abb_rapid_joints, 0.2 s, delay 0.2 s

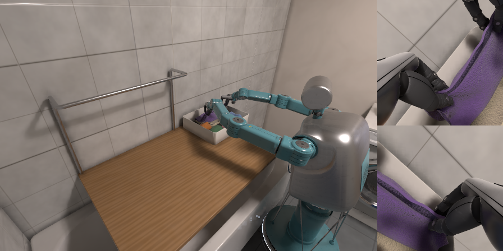R joints 106 12 -78 55 40 -58 52, 823 -103 111, 35 0 -94, 94 -1 35, 3, tips 15 34 126, 21 52 126, 3 52 127. L joints 113 15 -93 48 83 -35 13, 821 76 111, 31 -15 -94, -85 40 -35, 4, tips 16 -32 126, 21 -51 126, 3 -51 126. Torso joints 127. Base. Camera -24 1038 762, 64 -58 -51, -68 -74 -1
T_ROB_R: MoveAbsJ [106.4,12.4,-77.6,54.7,39.8,-57.6,51.6], vmax, fine, tool0;
T_ROB_R: g_MoveTo 3.0;
T_ROB_R: Set_thumb [14.6,33.9,125.8];
T_ROB_R: Set_index [20.7,51.5,125.8];
T_ROB_R: Set_middle [3.2,52.3,126.5];
T_ROB_L: MoveAbsJ [112.9,14.6,-92.7,47.7,83.2,-35.5,13.3], vmax, fine, tool0;
T_ROB_L: g_MoveTo 3.7;
T_ROB_L: Set_thumb [15.7,-32.0,126.0];
T_ROB_L: Set_index [21.1,-50.8,125.7];
T_ROB_L: Set_middle [3.2,-50.6,125.8];
Set_torso [127.2];
Set_base [0.0,0.0,0.0];

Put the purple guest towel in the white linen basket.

T_ROB_R: MoveAbsJ [106.2,9.6,-75.6,48.8,48.9,-63.6,43.3], vmax, fine, tool0;
T_ROB_R: g_MoveTo 0.0;
T_ROB_R: Set_thumb [16.0,50.6,120.7];
T_ROB_R: Set_index [20.7,43.2,122.1];
T_ROB_R: Set_middle [4.7,45.4,124.0];
T_ROB_L: MoveAbsJ [111.3,11.4,-89.4,40.8,90.9,-45.8,6.5], vmax, fine, tool0;
T_ROB_L: g_MoveTo 0.0;
T_ROB_L: Set_thumb [16.4,-49.7,120.7];
T_ROB_L: Set_index [20.3,-40.8,121.7];
T_ROB_L: Set_middle [3.9,-45.7,123.3];
Set_base [0.0,0.2,0.0];
